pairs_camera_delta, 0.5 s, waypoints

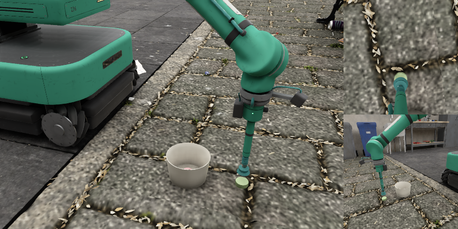R 183 147 761, 0 87 50, -29 47 -83, 40. Camera 545, 0 -87 -49

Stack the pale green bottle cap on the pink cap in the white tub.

position x=+1 y=+28 z=+16 rotation rx=-0.2 ry=+0.1 rz=-0.3
